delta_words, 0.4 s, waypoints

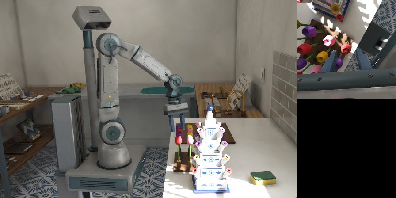R 120 480 1414, 7 99 -16, -91 0 -41, 44. Base. Camera 1608, -1 23 97, 100 4 0

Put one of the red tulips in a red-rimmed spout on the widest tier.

R right 2 down 40 tipaway 0 close 1 B500500500
